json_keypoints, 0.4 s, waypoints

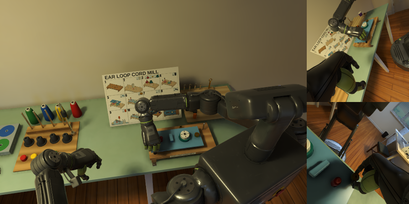R 386 136 859, 0 0 -100, -99 17 0, 12, tips 15 26 124, 15 62 126, 6 44 74, -10 40 66, -21 39 59. L 332 432 996, -1 -1 -100, -40 92 0, 25, tips 15 -19 125, 15 -74 125, 7 -44 74, -10 -41 66, -21 -39 60. Base. Camera -144 405 1770, 63 -32 -71, -48 -88 -3
{"right": {"points": [386.8, 135.5, 979.5, 402.1, 132.9, 859.4, 370.9, 138.2, 859.5], "thumb": [14.8, 26.4, 124.4], "index": [15.1, 62.4, 126.1], "middle": [6.1, 43.6, 74.2], "ring": [-10.1, 40.0, 65.8], "little": [-21.4, 39.5, 59.3]}, "left": {"points": [332.6, 432.3, 1116.3, 322.5, 452.3, 996.3, 340.6, 410.9, 996.4], "thumb": [15.1, -18.9, 124.5], "index": [15.2, -74.1, 125.2], "middle": [6.6, -44.0, 74.2], "ring": [-10.0, -40.5, 65.9], "little": [-21.1, -39.2, 59.8]}, "base": [0.0, 0.0, 0.000]}

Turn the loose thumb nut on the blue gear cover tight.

{"right": {"points": [387.9, 135.6, 978.4, 396.3, 131.2, 858.4, 378.2, 139.6, 858.5], "thumb": [16.0, 45.3, 119.1], "index": [18.2, 45.2, 119.6], "middle": [6.1, 43.8, 69.7], "ring": [-10.1, 40.0, 61.7], "little": [-20.4, 39.5, 56.2]}, "left": {"points": [332.8, 432.9, 1115.9, 322.6, 452.6, 995.8, 340.6, 411.7, 995.9], "thumb": [15.4, -19.3, 124.2], "index": [15.2, -74.1, 125.1], "middle": [6.6, -44.0, 74.3], "ring": [-10.1, -40.4, 65.1], "little": [-21.6, -39.1, 59.4]}, "base": [0.0, -0.1, 0.000]}
